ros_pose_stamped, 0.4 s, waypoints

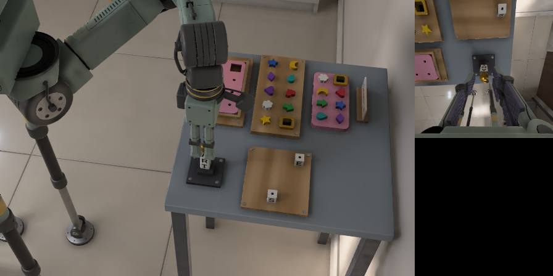R 589 -106 924, 0 0 -100, -10 -99 0, 36. Camera 670 -766 1781, -7 61 -79, 99 11 -1
pose: {position: {x: 0.5885, y: -0.1060, z: 0.9236}, orientation: {x: 0.999, y: -0.052, z: 0.001, w: 0.002}}
gripper: {position: 0.0362}

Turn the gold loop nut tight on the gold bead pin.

pose: {position: {x: 0.5876, y: -0.1052, z: 0.9660}, orientation: {x: 0.997, y: -0.052, z: 0.048, w: 0.013}}
gripper: {position: 0.0597}
